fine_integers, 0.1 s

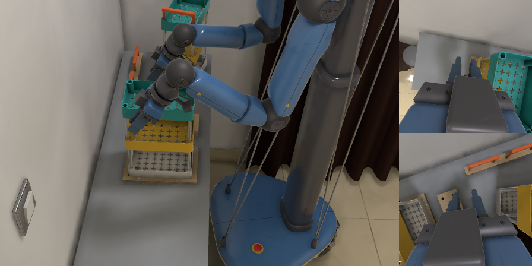R 462 -192 181, 45 -24 -86, -33 -94 9, 30. L 540 209 318, 55 -10 -83, -17 -99 0, 22. Base. Camera 532 1216 1264, -12 -71 -70, -99 14 3
46232,-19168,18070,28430,-4429,7444,3048,53970,20899,31810,29462,-2509,9026,2214,0,0,0

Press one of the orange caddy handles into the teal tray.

47400,-20916,17225,27461,-6496,7428,3048,53937,20833,31358,29485,-2490,9067,2214,14,6,-1
